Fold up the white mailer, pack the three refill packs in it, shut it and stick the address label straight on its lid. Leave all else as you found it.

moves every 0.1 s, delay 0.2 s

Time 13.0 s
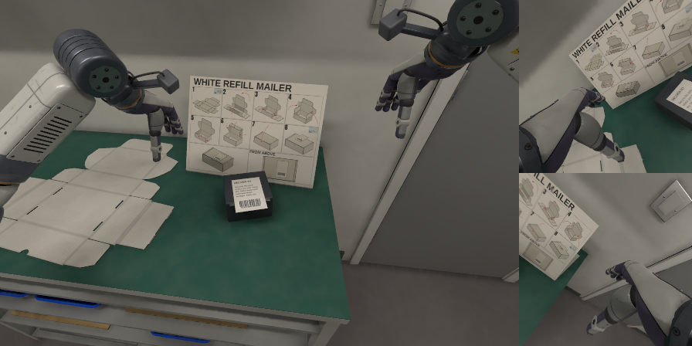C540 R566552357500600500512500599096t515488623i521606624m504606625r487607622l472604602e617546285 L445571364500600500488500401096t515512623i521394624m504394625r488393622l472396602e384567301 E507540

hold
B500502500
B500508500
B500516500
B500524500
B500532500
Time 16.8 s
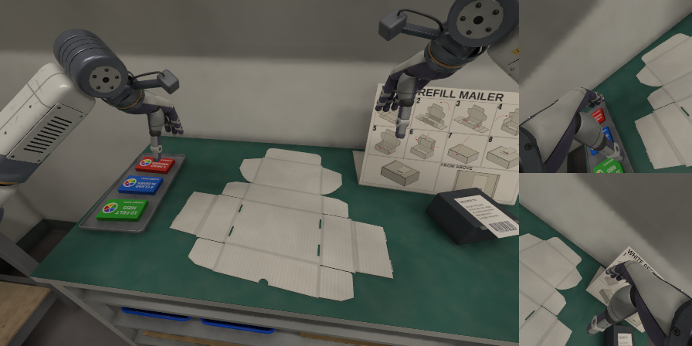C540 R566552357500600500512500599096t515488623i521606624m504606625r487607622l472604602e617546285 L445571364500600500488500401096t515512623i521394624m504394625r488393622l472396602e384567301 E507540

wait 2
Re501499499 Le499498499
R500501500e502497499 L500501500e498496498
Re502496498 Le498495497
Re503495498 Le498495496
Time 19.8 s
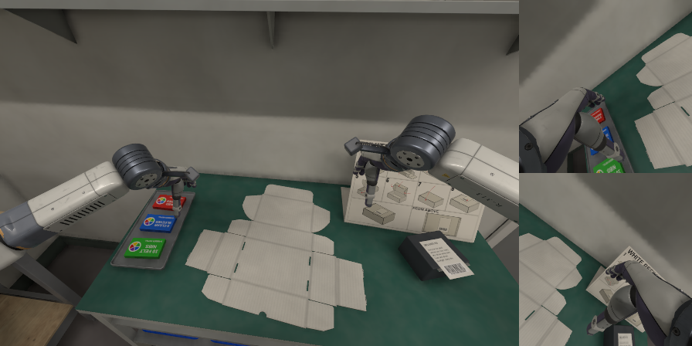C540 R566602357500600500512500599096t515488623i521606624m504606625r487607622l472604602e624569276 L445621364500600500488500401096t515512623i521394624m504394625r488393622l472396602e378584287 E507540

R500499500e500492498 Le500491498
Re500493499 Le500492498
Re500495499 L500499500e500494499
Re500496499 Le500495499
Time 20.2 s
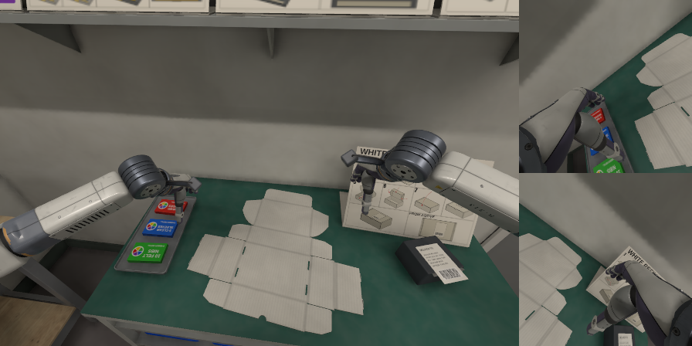C540 R566607357500600500512500599096t515488623i521606624m504606625r487607622l472604602e624571275 L445626364500600500488500401096t515512623i521394624m504394625r488393622l472396602e378586286 E507540

hold
hold
hold
hold
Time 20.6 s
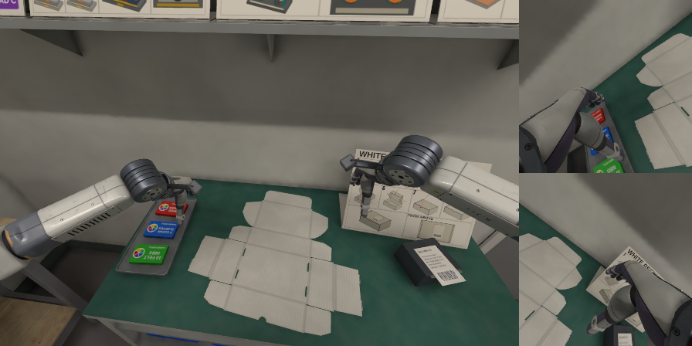C540 R566609357500600500512500599096t515488623i521606624m504606625r487607622l472604602e624571275 L445628364500600500488500401096t515512623i521394624m504394625r488393622l472396602e378586286 E507540

E499503
E493521
E483548
E475572
E474576
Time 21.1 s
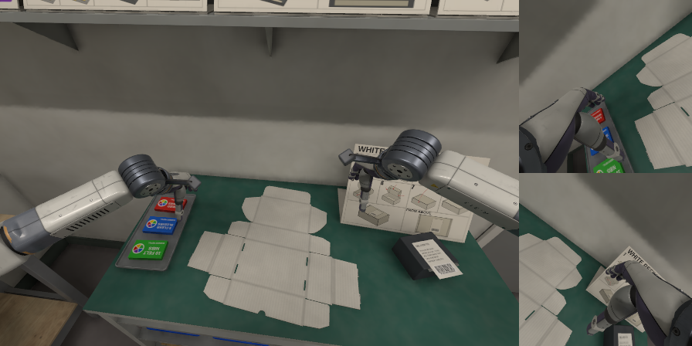C544 R563607359500600500510500600096t515488623i521606624m504606625r487607622l472604602e623570279 L442626363500600500490500400096t515512623i521394624m504394625r488393622l472396602e377585284 E506544

E481557
hold
hold
hold
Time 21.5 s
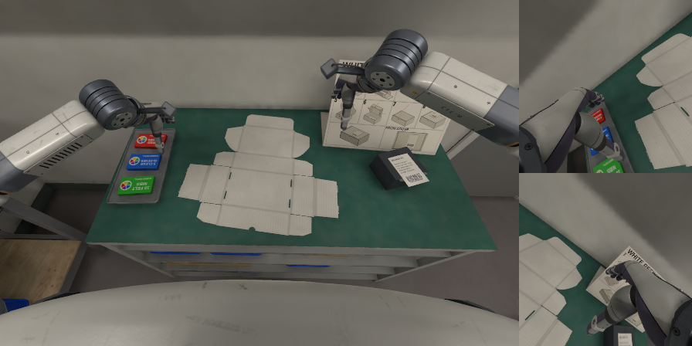C559 R551603368500600500501500600096t515488623i521606624m504606625r487607622l472604602e618565293 L430621361500600500499500400096t515512623i521394624m504394625r488393622l472396602e373580276 E500559

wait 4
Li499500500m500504500
Li498500500m500524497r500516501l500505502
Li496500500m501551480r500543492l502529507
Li495500500m502556456r502563465l506558492
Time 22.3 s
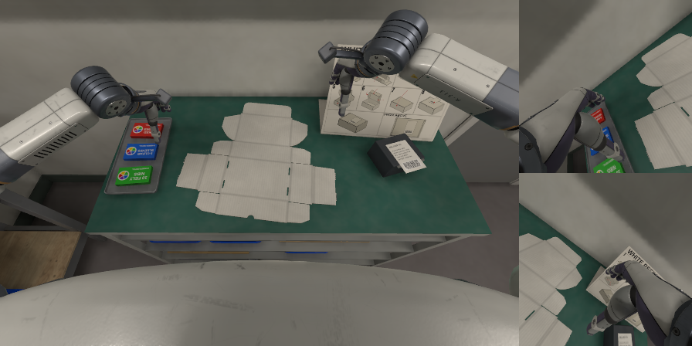C560 R550602368500600500500500600096t515488623i521606624m504606625r487607622l472604602e617565294 L429621361500600500500500400096t515512623i521394624m504394625r488393622l472396602e372580276 E500560

Lm502536456r503550448l507559464
Lm501513472r502524456l505535455
Lm501503491l501509465
Lm500501495r500500495
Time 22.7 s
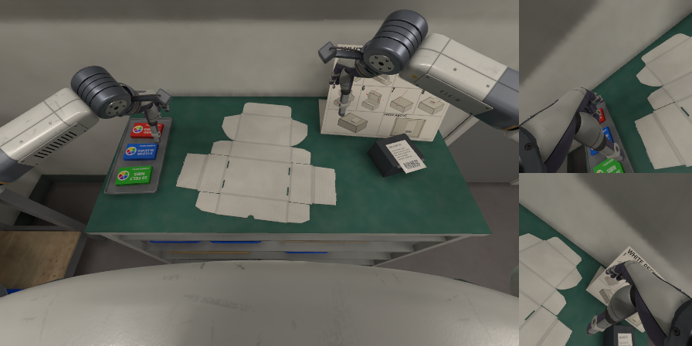C560 R550602368500600500500500600096t515488623i521606624m504606625r487607622l472604602e617565294 L429621361500600500500500400072t515512623i516396624m506455582r490460581l479460584e372580276 E500560

Lr500500498l501500495
Ri499500500m500496500 Lr500500498l501500498
Ri497500500m500476497r500484501l500495502
Ri496500500m501449480r500456492l502471507 Lr500500498
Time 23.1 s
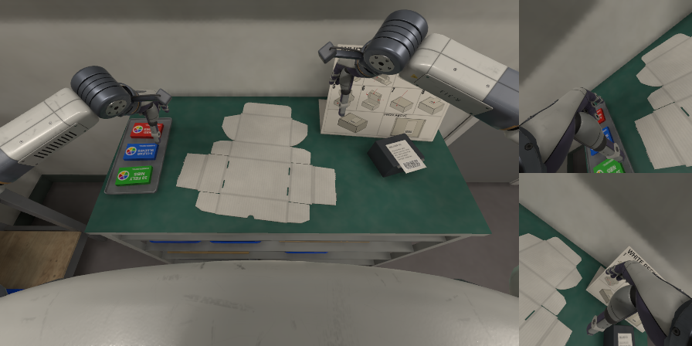C560 R550602368500600500500500600096t515488623i521606624m504606625r487607622l472604602e617565294 L429621361500600500500500400071t515512623i515396624m506456575r490461569l479461561e372580276 E500560

Ri495500500m502444456r502437465l506442492
Rm502464456r503451448l507441464 Lr500499499
Rm501486472r502477456l505465455 Lr500499499
Rl501492466
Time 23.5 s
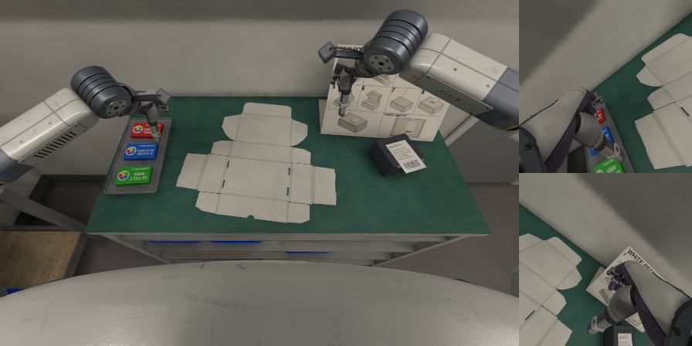C560 R550602368500600500500500600074t515488623i516605624m505549595r488551602l475560605e617565294 L429621361500600500500500400071t515512623i515396624m506456575r490461567l479461560e372580276 E500560

Rm500499495r500500495l500501486
Rr500500498
Rr500500498l501500497
hold
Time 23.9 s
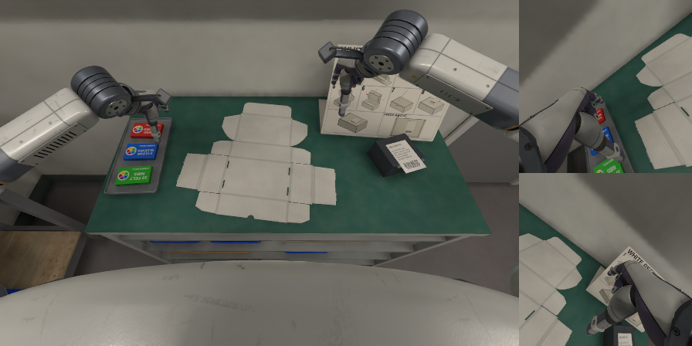C560 R550602368500600500500500600072t515488623i515605624m506543578r490540569l478539563e617565294 L429621361500600500500500400071t515512623i515396624m506456575r490460566l479461560e372580276 E500560

Rr500500498
R499500500500500501500
R495502500499500503500
R489506499498501507500
R482510497496502511500
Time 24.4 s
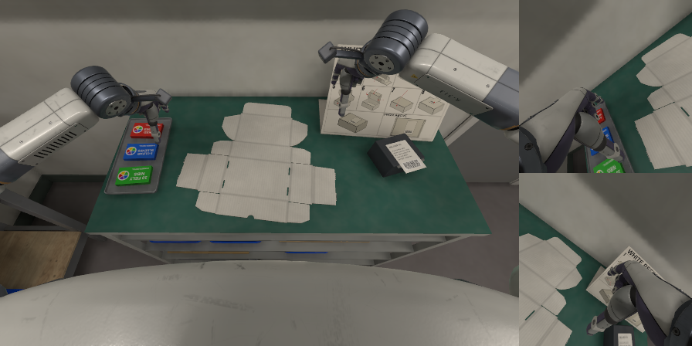C560 R550602368500600500500500600072t515488623i515605624m506544575r490540567l479539560e617565294 L429621361500600500500500400071t515512623i515396624m506456575r490460566l479461560e372580276 E500560

R476512496494502516500e497508500
R470513495493503520500e497508500
R464513494491505525500e496511500
R459513493488507529500e494517500
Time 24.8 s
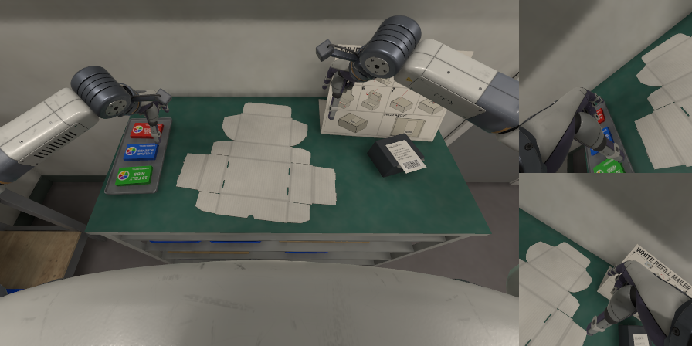C560 R541607367481598494502507600072t515488623i515605624m506544575r490540567l479539560e616569295 L429621361500600500500500400071t515512623i515396624m506456575r490460566l479461560e372580276 E500560

R456510493486509533500e493520499
R455507493483512537500e492524497
R454502495480515540500e491526496
R457498499477518543500e490527495
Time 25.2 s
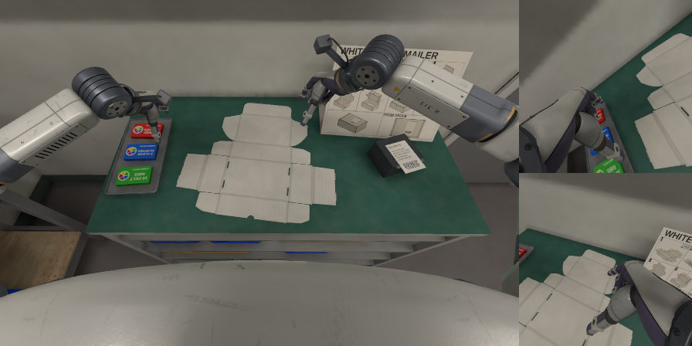C560 R523611364442580482506526596072t515488623i515605624m506544575r490540567l479539560e613576294 L429622361500600500500500400071t515512623i515396624m506456575r490460566l479461560e372580276 E500560

R461494504473522546500e490528493
R471492511469525548500e489529491
R482492519466528550500e488531489
R493493523466529551500e488532486
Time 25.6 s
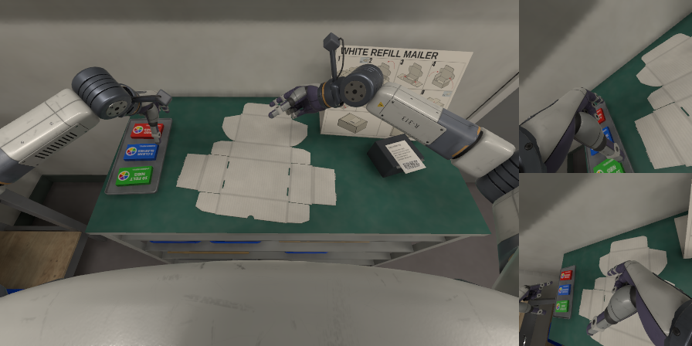C560 R504607364404525486504560580072t515488623i515605624m506544575r490540567l479539560e608587292 L429621361500600500500500400071t515512623i515396624m506456575r490460566l479461560e372580276 E500560

R501488521471527548500e490530484
R509483517476526546500e491527482
R518483515478526546500
R528491514478527546500
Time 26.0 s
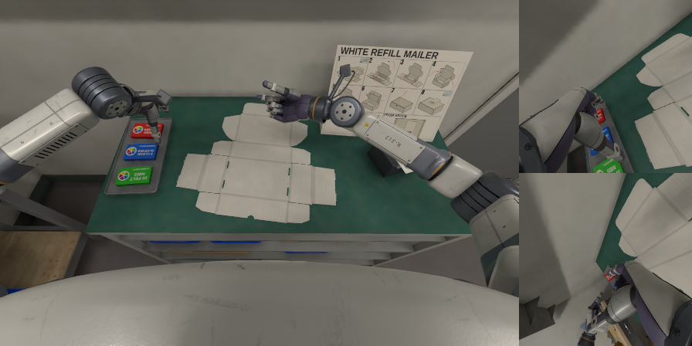C560 R502600374413459527476584550072t515488623i515605624m506544575r490540567l479539560e604599286 L429621361500600500500500400071t515512623i515396624m506456575r490460566l479461560e372580276 E500560

R538501513477528547500e491525477
R547511509477528547500e491525475
R553522504478529546500e490524474
R557524503476528549500e492519477
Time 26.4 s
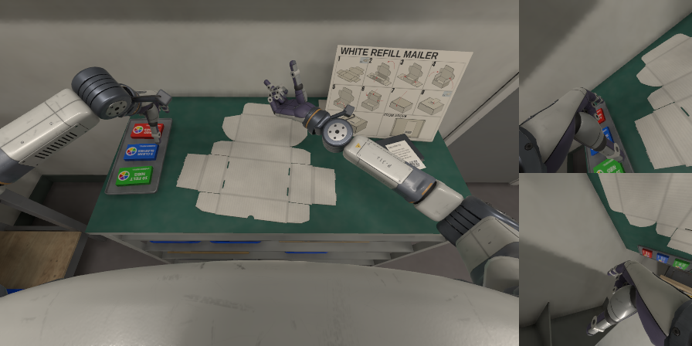C560 R514597381460435565445573540072t515488623i515605624m506544575r490540567l479539560e602607280 L429621361500600500500500400071t515512623i515396624m506456575r490460566l479461560e372580276 E500560

R555520504476525552500e494512485
R550520503476522554500e495508490
R544526499476522553500e496506492
R536531492476521550500e497506492
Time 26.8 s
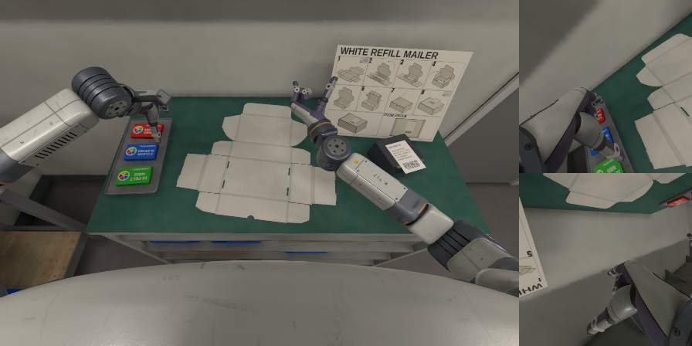C560 R542607384537466587419534548072t515488623i515605624m506544575r490540567l479539560e599615270 L429621361500600500500500400071t515512623i515396624m506456575r490460566l479461560e372580276 E500560

R528534486477521548500e497506492
R519535480477521546500e497506492
R511533476477520542500e497505493
R504531473478519538500e497504493
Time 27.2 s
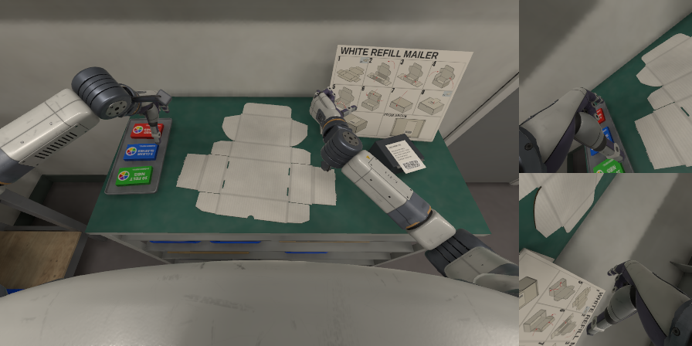C560 R557623380563531572426496567072t515488623i515605624m506544575r490540567l479539560e598617267 L429621361500600500500500400071t515512623i515396624m506456575r490460566l479461560e372580276 E500560

R499527471478518535500e497504493
R495523470479516531500e498503494
R492518470480514528500e498503495
R490515471482513524500e498503495
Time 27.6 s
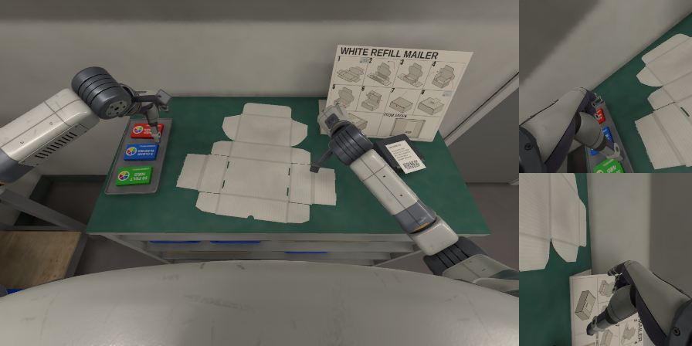C560 R558637367547579539451487586072t515488623i515605624m506544575r490540567l479539560e597619264 L429621361500600500500500400071t515512623i515396624m506456575r490460566l479461560e372580276 E500560

R489511473483512521500e498503496
R489507475484510518500e498502497
R490505477486508515500e499502497
R492503481488507512500e499501497
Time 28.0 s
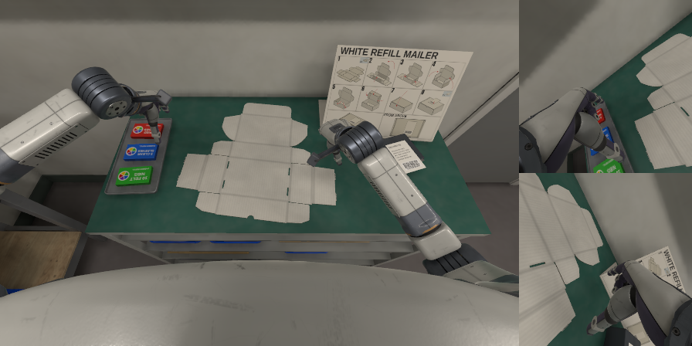C560 R553644354522597510471497596072t515488623i515605624m506544575r490540567l479539560e596620261 L429621361500600500500500400071t515512623i515396624m506456575r490460566l479461560e372580276 E500560

R493502484490505510500e499501498
R495500489493504507500e499501499
R496500492495503504500e500501499
R498500496497501502500
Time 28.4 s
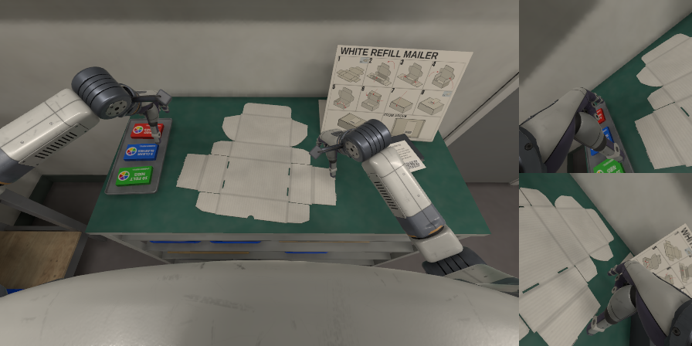C560 R549645346505600493479508597072t515488623i515605624m506544575r490540567l479539560e596620260 L429621361500600500500500400071t515512623i515396624m506456575r490460566l479461560e372580276 E500560

hold
hold
hold
hold
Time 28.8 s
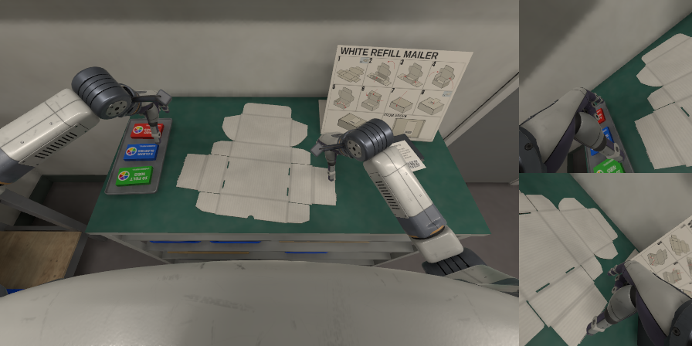C560 R548645344502599490480511597072t515488623i515605624m506544575r490540567l479539560e596620260 L429621361500600500500500400071t515512623i515396624m506456575r490460566l479461560e372580276 E500560

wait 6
R501509503t500509502i500485502 L513519497498508500500t500491501i500509501
R501518506t500512501i500483498 L526539493495515501500t500488501i500512501
R501524507500501500500t500511501i500485496 L533551492494518501500t500487501i500511500
R501524508t500509498i500488485 L531550495494517501500t500490497
R501524508t500510493i501490485 L525551499496514501500t500489491i500507489
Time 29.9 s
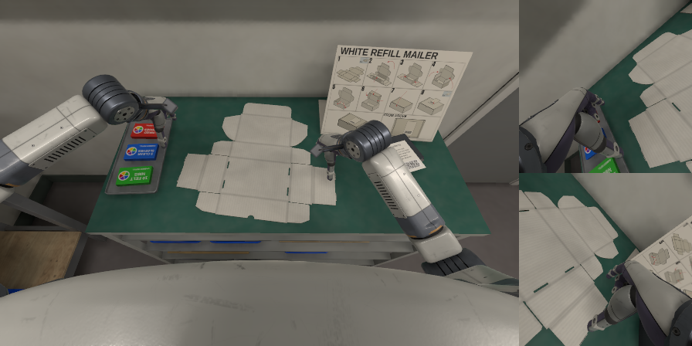C560 R549648345502599490480511597058t515495625i515593625m506544575r490540567l479539560e596621260 L434629360499600497490497401059t515505624i515405627m506456575r490460566l479461560e374583277 E500560

R501524508t500512486i500496493 L519553504497511500500t500486483i500512482
R501523507t500511484i500498495 L510554511t501490487i501510487
R501522507t501510497i501494497m500500499r500501498l500500499 L505552514499502500500t499494499i500506499m500500498r500500499l500500499
R501514505t500498503i501498497r500501499l500499500 L502534510t500499496i500501497m500500499r500500499
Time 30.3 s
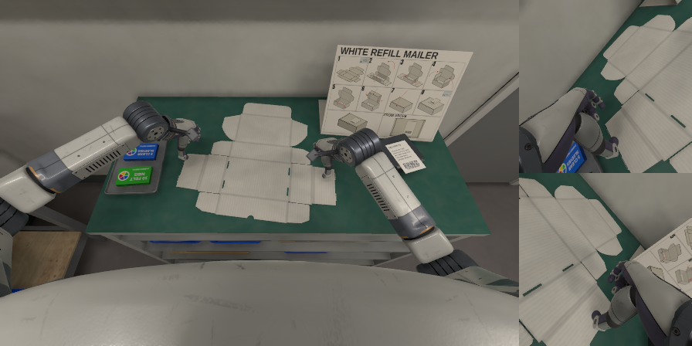C560 R549658349502599490481511598037t516509618i516579610m506544575r490540567l479539560e593622259 L445650359497600491470490405037t516489616i515418617m506456575r490460566l479461560e382592280 E500560

R500505502t500501497i500500499 L501514504t500495498i501506497m500500499
Rt500500494l500500501 Lt501486494i502513493m500500497r500500497l500500498
Lt501480494i503518492l501500497
Rt500500497 Lt500505499i499494499m500500501r500500501l500500501
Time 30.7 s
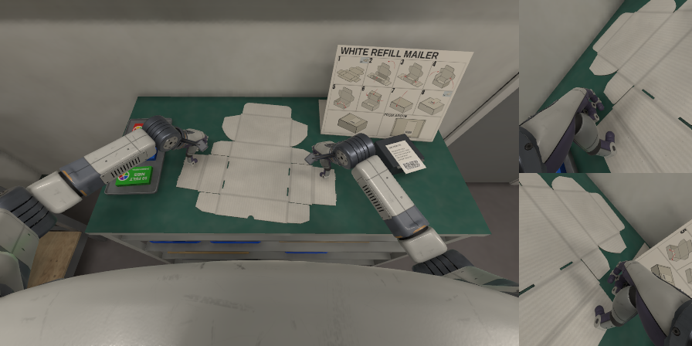C560 R549664350502599490481511598031t516515611i516577607m506544574r490540566l479539560e592622259 L446664363497599489468489406026t516482608i516425609m506456573r490460565l479461559e388598282 E500560

Rt500500499 Lr500500502
Lm500500502l500500502
L500499501m500500501r500500501
Lm500500501
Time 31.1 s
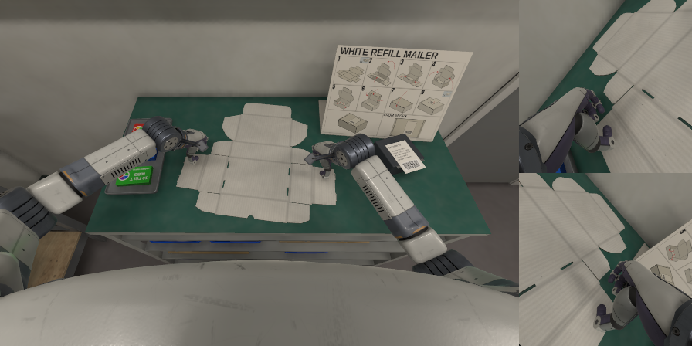C560 R549664350502599490481510598030t516516607i516578607m506544574r490541566l479539560e592622259 L446664363497599490468489406021t516478607i517427607m506456573r490460565l479461559e388598282 E500560

hold
hold
hold
Le503507496
Le508517490
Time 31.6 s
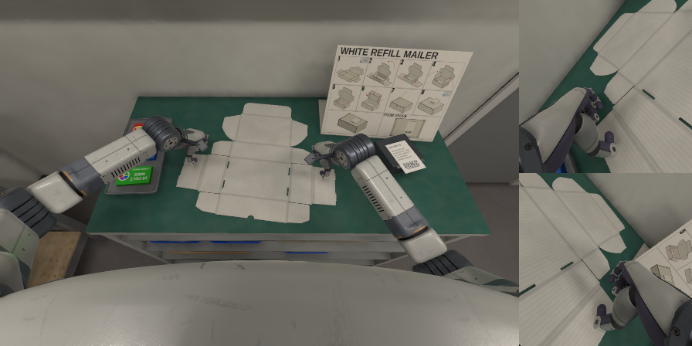C560 R549664350502599490481510598030t516516607i516578607m506544574r490541566l479539560e592622259 L446664363497599490468489406030t516484607i516422607m506456574r490460566l479461559e388597282 E500560

Le513523487
Le515524486
Le518525486
Le520525486
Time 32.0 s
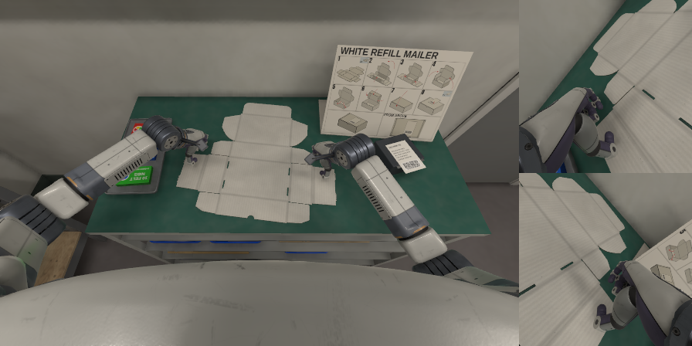C560 R549664350502599490481510598030t516516607i516578607m506544574r490541566l479539560e592622259 L446664363497599490468489406030t516484607i516422607m506456574r490460566l479461559e392605278 E500560

Le522524487
Le524522488
Le525520489
hold
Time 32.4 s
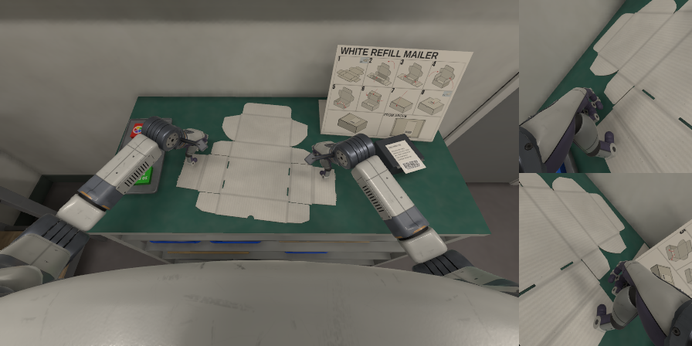C560 R549664350502599490481510598030t516516607i516578607m506544574r490541566l479539560e592622259 L446664363497599490468489406030t516484607i516422607m506456574r490460566l479461559e401615272 E500560

hold
L499500501
hold
hold
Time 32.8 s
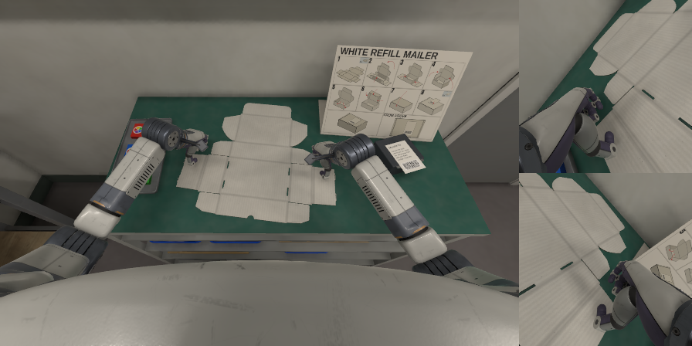C560 R549664350502599490481510598030t516516607i516578607m506544574r490541566l479539560e592622259 L446664363497599490468489406030t516484607i516422607m506456574r490460566l479461559e405618271 E500560

R501502501 L501502501
R502509504 L503509504
R503517507 L504517508
R503520506 L504519507501501500500
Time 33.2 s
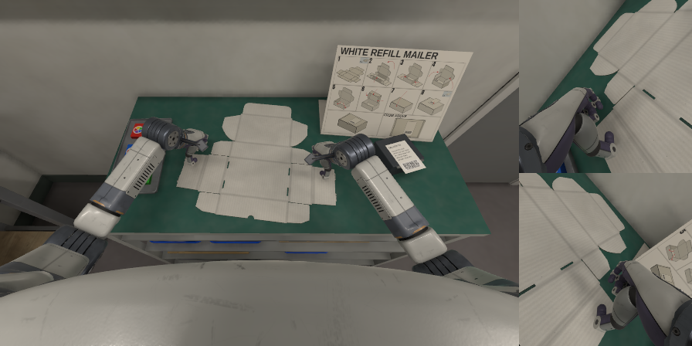C560 R549665351502599490481510598030t516516607i516578607m506544574r490541566l479539560e592623260 L446665364497599490468489406030t516484607i516422607m506456574r490460566l479461559e406618272 E500560

R501516502 L503516502
R497509494500499501500 L503509492501500500500
R494502488 L504503483500499500500
R495500484501498500500 L503500473500498500500
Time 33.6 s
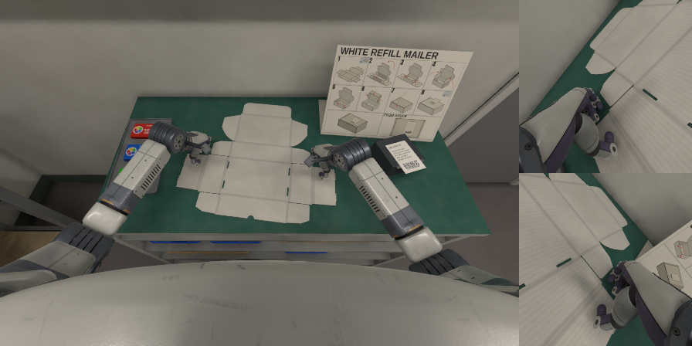C560 R550672352502599489481511598030t516516607i516578607m506544574r490541566l479539560e590623259 L448672365497599490467490406030t516484607i516422607m506456574r490460566l479461559e408619271 E500560

R498500483 L501500468500498500500
R499501482500497500500 L500501463500497500500i500501500
R499501481499497500500 L500501462
R500501481499497500500i500499501 L500501462499498500500i500502500
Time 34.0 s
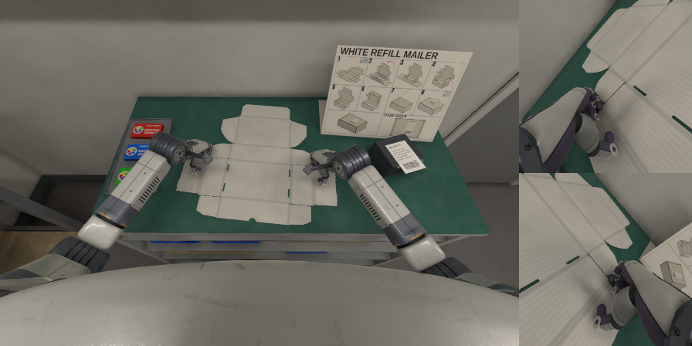C560 R549671347502600491479510597030t516516607i516579607m506544574r490541566l479539560e592624255 L449671356497600491470490405031t516484607i516421607m506456574r490460566l479461559e405621264 E500560

R500501482499497500500 L501501465499498500500
R499501489 L501501477
R499501496 L500500492
R501496507500498500500 L497496509500503500500i500501501
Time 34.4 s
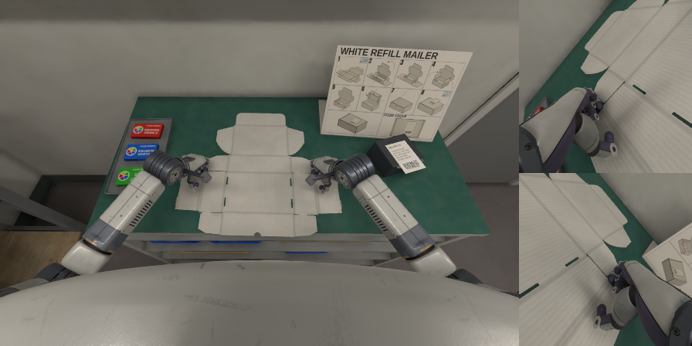C560 R549671340502600490475510596030t516516607i516579608m506544574r490541566l479539560e595623250 L448671342497600491473490404030t516484607i516422607m506456574r490460566l479461559e401622252 E500560

R501491517501495501500i500498500 L494490521501506499500
R495488526503490501500i500499500 L495488531502511499500
R486489529504486502500i500500499 L498489537504516498500
R480490530504483502500 L501491539504519498500i500499499
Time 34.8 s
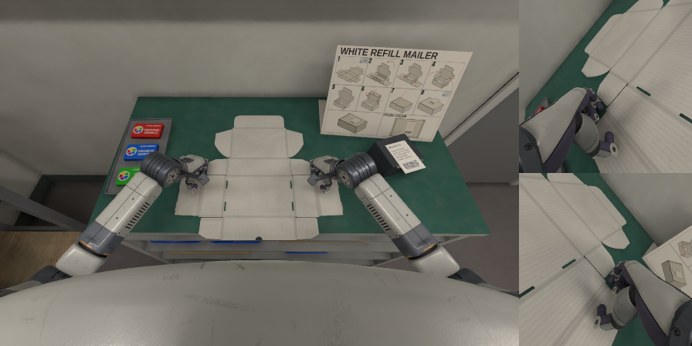C560 R549669343502600491470509595030t516516607i516577608m506544574r490541566l479539560e596622254 L447669345497600492468491406030t516484607i516423608m506456574r490460566l479461559e399620256 E500560

R478491531504483502500i500501500 L501491539504519497500
R475494531504483502500 L504493537504519497500
R471497530503484502500 L507496535504519497500
R466499529502485502500 L511499534503520498500
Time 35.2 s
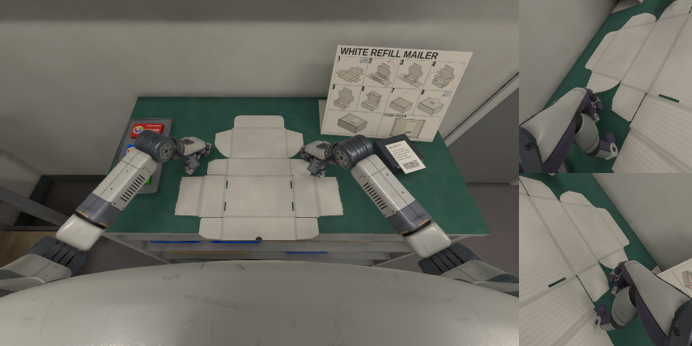C560 R541665356501600497449503586030t516516607i516578607m506544574r490541566l479539560e593619267 L447665360499600497445497417030t516484607i516422607m506456574r490460566l479461559e399615270 E500560

R463501529502485501500 L513502533503519498500
R460504529501485500500 L515504532502519498500
R458505529501486500500 L516505531502520498500
R457505529500486500500 L517504531502520499500
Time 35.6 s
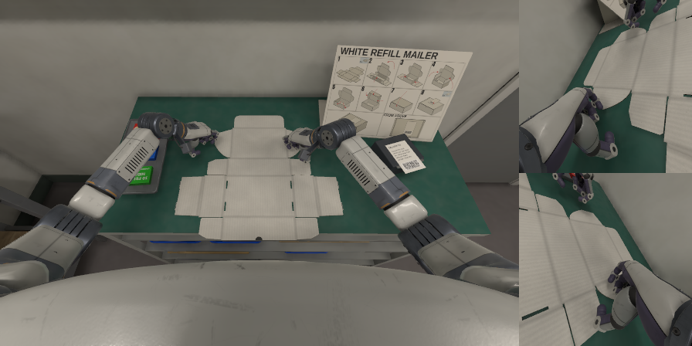C560 R527665368500600500431500573030t516516607i516578608m506544574r490541566l479539560e583616282 L452665374502600501425502434030t516484607i516422607m506456574r490460566l479461559e406610285 E500560

R460504527500487500500 L516505528502518499500
R474502517501492500500 L511503518501512499500
hold
R500500499
